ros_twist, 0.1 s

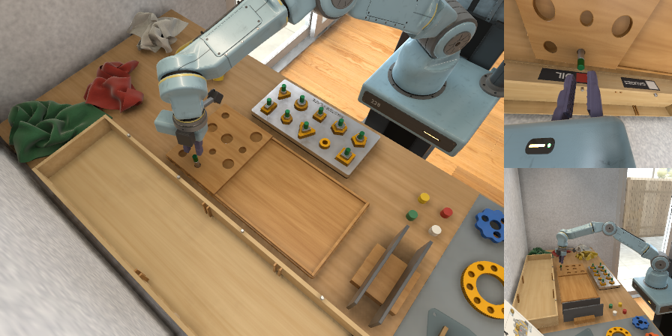R 707 -234 92, 11 7 -99, -44 90 1, 19. Base. Camera 918 157 737, -35 -36 -87, -68 73 -3

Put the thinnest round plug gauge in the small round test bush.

twist: {linear: {x: 0.007, y: -0.001, z: -0.006}, angular: {x: 0.00, y: 0.00, z: 0.00}}
gripper: {position: 0.019}
cmd_vel: {linear: {x: 0.000, y: 0.000}, angular: {z: 0.00}}
